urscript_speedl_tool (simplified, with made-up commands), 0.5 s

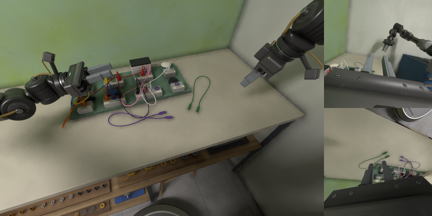R 279 323 388, -26 94 22, -65 0 -76, 24. L -169 287 393, 96 -21 20, 21 0 -98, 25. Base. Camera 535, 0 77 64, 100 0 0

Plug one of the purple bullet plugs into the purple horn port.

right: speedl(in_tool([-0.002, 0.001, 0.001, 0.00, 0.00, -0.01]), a=5)
right: rq_move(198)
left: speedl(in_tool([-0.001, 0.001, -0.003, 0.00, 0.00, 0.00]), a=5)
left: rq_move(198)
set_base([0.000, 0.000, -0.221])
